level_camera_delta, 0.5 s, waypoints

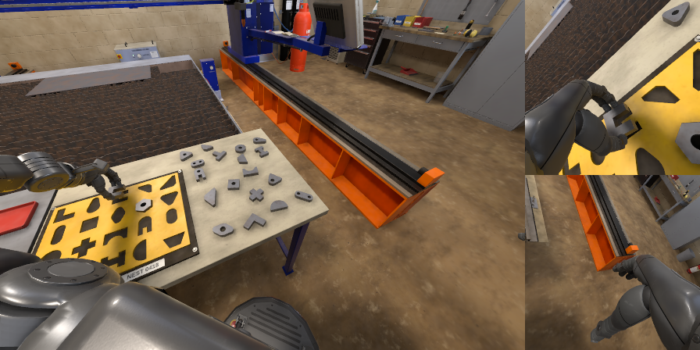R 487 328 87, 0 100 0, 34 0 94, 96, tips 15 -12 123, 21 106 124, 4 106 125, -13 107 122, -28 104 102. L -525 474 380, 0 100 0, 31 0 -95, 45, tips 15 -16 124, 24 -76 125, 7 -76 125, -10 -44 56, -22 -42 51. Base. Head 20 45. Camera 1391, -1 73 69, 100 1 0

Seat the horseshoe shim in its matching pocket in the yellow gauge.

R500500501500500500500t500500500 L495518500500487500485t501484497i498508499m500509498r500501500l501501501 B500500500
